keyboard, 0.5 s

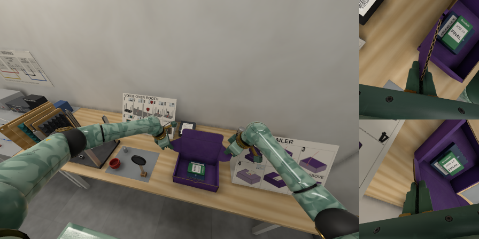R 242 540 372, -23 94 25, -73 0 -69, 2. L -47 581 435, 38 92 10, 23 1 -97, 3. Base. Camera 732, 0 66 76, 100 0 0

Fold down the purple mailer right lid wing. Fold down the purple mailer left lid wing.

R> a16 f1 s8 e26 z2 L> d12 f1 s22 q27 z2
